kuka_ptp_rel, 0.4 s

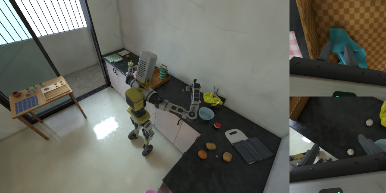R joints 100 78 -79 111 105 -74 -9, 450 -290 323, 42 39 -82, 68 -73 0, 110. L joints 72 53 -83 54 91 -62 -19, 572 445 58, 27 -9 -96, -31 -95 1, 36. Torso joints 479. Base. Camera -537 -680 1217, 46 52 -72, 75 -67 0

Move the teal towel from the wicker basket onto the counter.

L: PTP_REL {A1 -1.22, A2 -0.81, A3 0.19, A4 -1.33, A5 0.16, A6 1.10, A7 -0.74}
